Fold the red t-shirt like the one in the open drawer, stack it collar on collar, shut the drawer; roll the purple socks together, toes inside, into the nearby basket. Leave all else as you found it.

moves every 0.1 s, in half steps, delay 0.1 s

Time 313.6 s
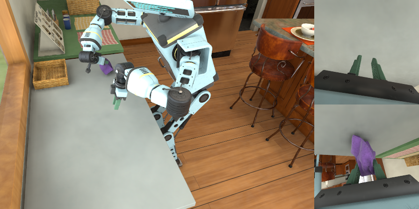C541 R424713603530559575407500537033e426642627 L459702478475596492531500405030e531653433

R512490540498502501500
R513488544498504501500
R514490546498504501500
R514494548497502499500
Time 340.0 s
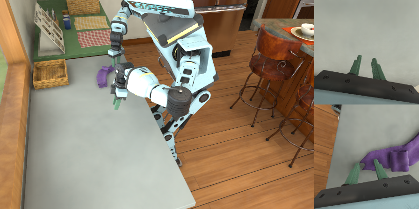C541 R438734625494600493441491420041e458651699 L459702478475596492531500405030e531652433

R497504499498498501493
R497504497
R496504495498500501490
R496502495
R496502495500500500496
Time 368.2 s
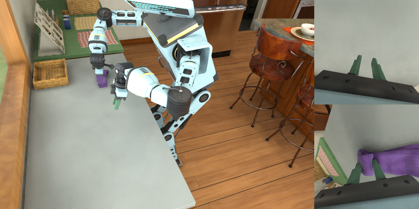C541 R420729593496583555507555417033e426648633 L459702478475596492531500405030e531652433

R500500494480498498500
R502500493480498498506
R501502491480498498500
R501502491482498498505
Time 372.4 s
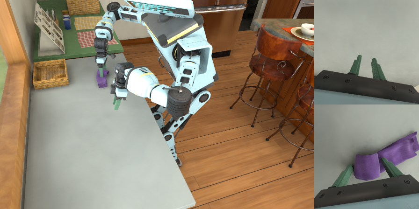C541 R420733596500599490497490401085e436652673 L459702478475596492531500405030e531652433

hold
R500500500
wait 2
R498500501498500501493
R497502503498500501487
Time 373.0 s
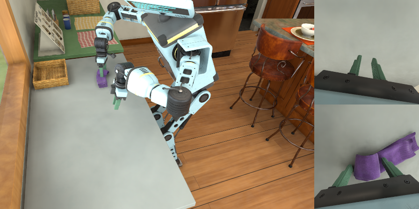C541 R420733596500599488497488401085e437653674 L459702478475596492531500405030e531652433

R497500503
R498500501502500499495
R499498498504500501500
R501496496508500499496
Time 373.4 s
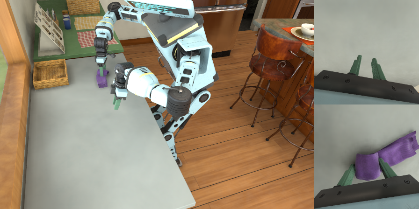C541 R420733596499599489497489401067e436653674 L459702478475596492531500405030e531652433

R501496496510500499500
R499496498511500501497
R499496498511500501500
R499496498510500499497
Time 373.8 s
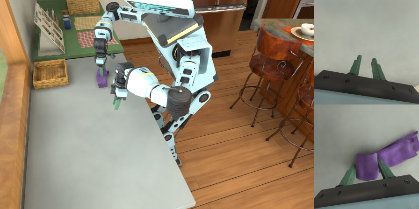C541 R420732595500600497497497400060e434652669 L459702478475596492531500405030e531652433

R499498498510500499500e489486480
R499498498511500501500
R499496498511500501500
R499496498510500499497
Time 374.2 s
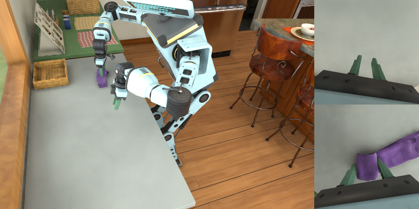C541 R420731595500600505497505400057e432649664 L459702478475596492531500405030e531652433

R499498498510500499496
R499498498511498501500
R501498497511498501500
R501496497511500501497
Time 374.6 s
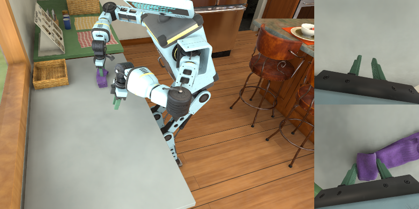C541 R420731595500599513497513401053e430649659 L459702478475596492531500405030e531652433

R499496498510502499500
R499498498510500499500
R499498498511500501500
R499498496511500501497
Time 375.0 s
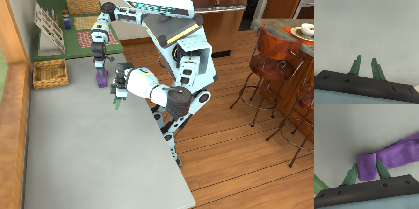C541 R420730594500598521497521402050e429648655 L459702478475596492531500405030e531652433

R501498496510500499500
R501498497510500499497
R499498498511500501500
R499498496511500501497
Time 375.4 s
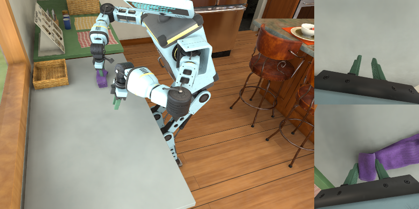C541 R420730593501596529497529404044e427648649 L459702478475596492531500405030e531652433

R499498496511500501500
R501498496510500499494
R501500496508500499500
R500500494508500499490
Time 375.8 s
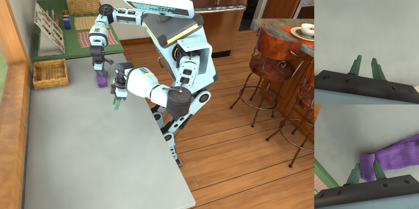C541 R420730592501593536497536407035e427648644 L459702478475596492531500405030e531652433

R499500492506500500490
R499500490504500501495
R499502492
R500502494
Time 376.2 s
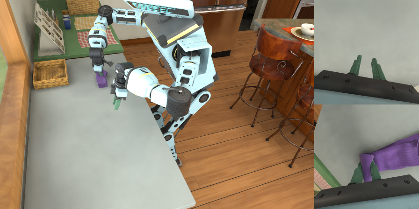C541 R420730591501592539497539408021e426648640 L459702478475596492531500405030e531652433

hold
hold
hold
R499498498502500499494
R501498496504498499500
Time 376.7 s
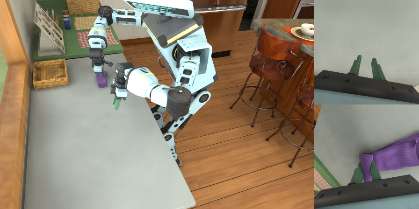C541 R420730590501592540497540408017e426648639 L459702478475596492531500405030e531652433

R501498496504498499500
R499498498506500500500
R498498501509500501500
R500498500511500501500
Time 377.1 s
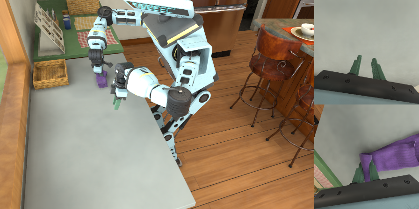C541 R420729589501590544498544410015e426648636 L459702478475596492531500405030e531652433

R500496500513500500500
R500496500515498499500
R500496500515498499500
R500496500515498499500
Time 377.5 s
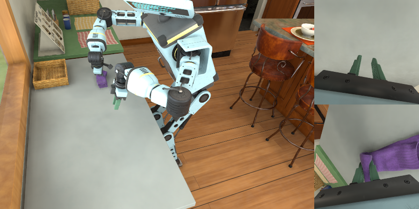C541 R420728589501585553499553415015e426649630 L459702478475596492531500405030e531652433

R499496503516498499500
R501498502517498501500
R501498502515498501500
R499498503515496501500
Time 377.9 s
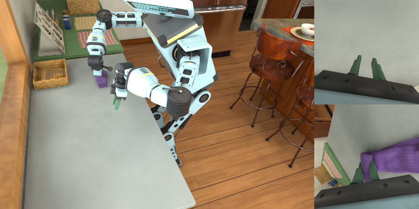C541 R420728590500578563500563422015e426650624 L459702478475596492531500405030e531652433

R499500503516496499500
R501500502516496499500
R501498502515496501500
R499498503515496501500
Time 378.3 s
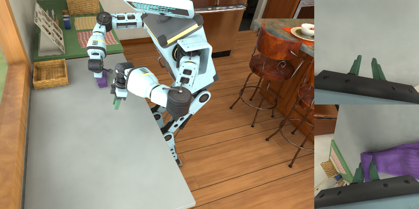C541 R420728590498570572502572430015e427651618 L459702478475596492531500405030e531652433

R499500503515496501500
R498502501515496501500
R500502500513496500500
R501504502511496501500
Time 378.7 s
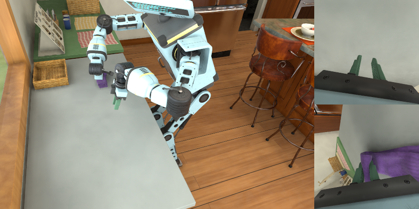C541 R420728591496561579504579439015e428654613 L459702478475597492531500405030e531652433

R499502503509496501500
hold
R500500500502498499500
R501500502502500499500
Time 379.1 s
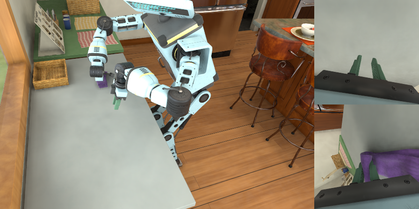C541 R420728591494558581505582442015e429654611 L459702478475596492531500405030e531652433

hold
R500500500
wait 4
R500500500498500501500
R500500500494500500503
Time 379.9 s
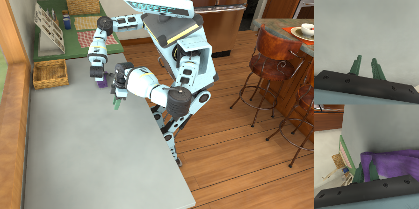C541 R420728591494558581505582442015e429654611 L459702478475596492531500405030e531652433

R499500498492500501500
R499502496489500499505
R501502497485500499500
R501500497483500499504
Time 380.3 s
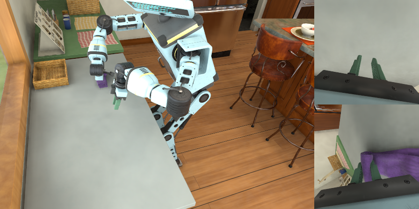C541 R420728591494565576505576435021e428653615 L459702478475596492531500405030e531652433

R501500497483500499500
R501502496482500498504
R500500494482500498500e497484522
R500500494483498499504
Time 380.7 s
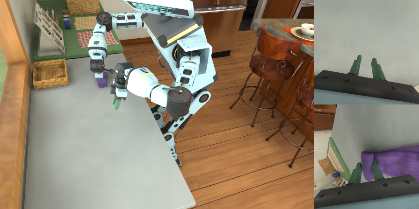C541 R420729590495574567506567426029e427650621 L459702478475596492531500405030e531652433

R500500494483498499500
R502502493482500498505
R501500491480498498500
R501500491482498498506
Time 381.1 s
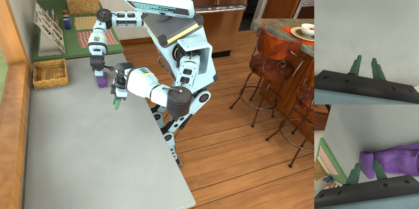C541 R420729588494583556507556417038e426648627 L459702478475597492531500405030e531652433

R501500491482498498500
R501500491482498498506
R501500491483498499500
R501500489483498499506
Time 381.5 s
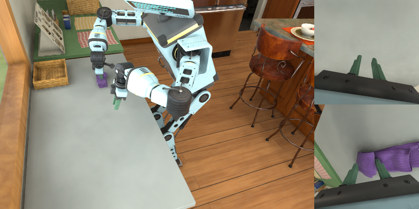C541 R420729586495590544510545411050e426647633 L459702478475596492531500405030e531652433

R501500489485498499500
R502502493489498498500
R502502493491498499500
R502500495493498498500
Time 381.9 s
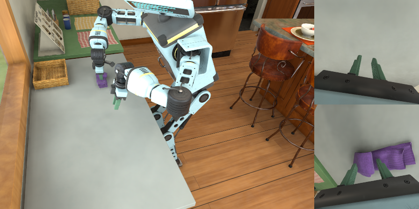C541 R420729584495593535511536407056e426647636 L459702478475596492531500405030e531652433

R501500497
R500500500500500500503
hold
R500500500
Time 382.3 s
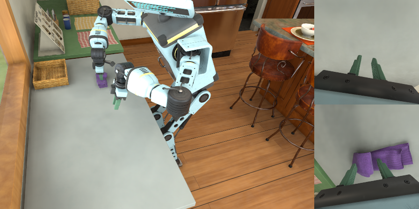C541 R421729584495594534512534407059e426648637 L459702478475596492531500405030e531652433

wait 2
R500498500503500501500
R499496503506500500504
R499492503509502501500
R501490502509502501508
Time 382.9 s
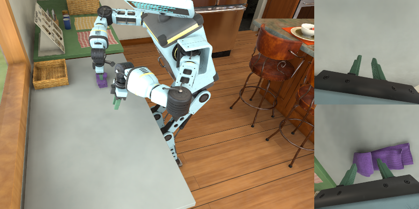C541 R420728584495593537512537408063e426647635 L459702478475596492531500405030e531652433

R501492504506502500500
R500496506502504499515
R499498515494506500500
R500498519487506500505
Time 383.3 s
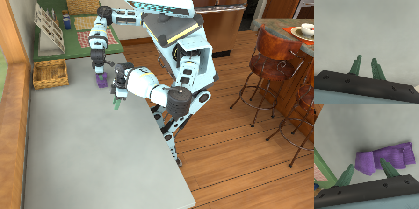C541 R421727585496592540509540409085e426646636 L459702478475596492531500405030e531652433

R501500516485504499500
R502504512484502497503
R501506508484500497500
R500508506485500499500
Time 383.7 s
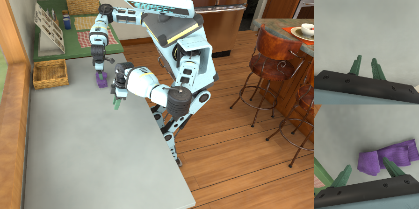C541 R421727589498596529507529405091e427647646 L459702478475596492531500405030e531652433

R499508504483500499500
R501508504483500499500
R499508503485500499500
R499510503485500499503
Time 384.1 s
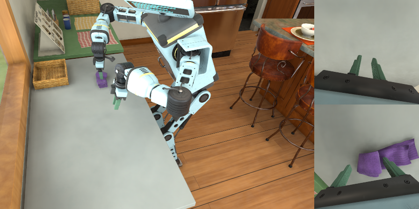C541 R421729590499599517507517402091e428648654 L459702478475596492531500405030e531652433

R501510502485500499500
R501508502485500499500
R501508502485500499500
R501508502485500499500
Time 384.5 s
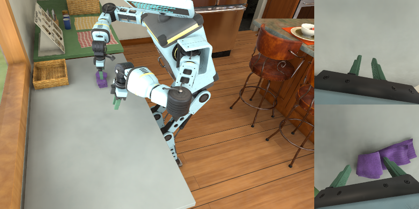C541 R420731590500600506508506400094e431650661 L459702478475596492531500405030e531652433

R500508500485500499500
R500506500485500499500
R500506500487500500500
R501506502491500499500
